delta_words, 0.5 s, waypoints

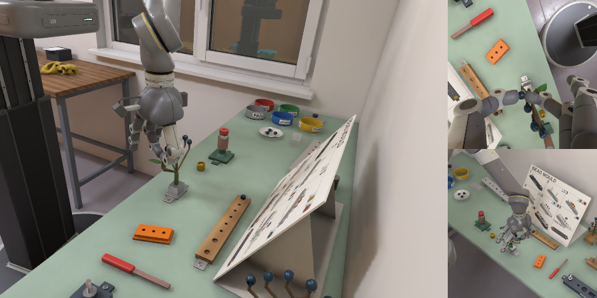R -115 351 607, 2 100 1, -61 0 79, 8, tips 0 -18 157, 30 95 176, 0 14 159, -30 101 174. Camera 494, 4 46 89, 100 -9 0

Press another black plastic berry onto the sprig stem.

R left 1 down 4 tipaway 1 tipleft 4 close 8t500503499i500500500m500496498r500500500
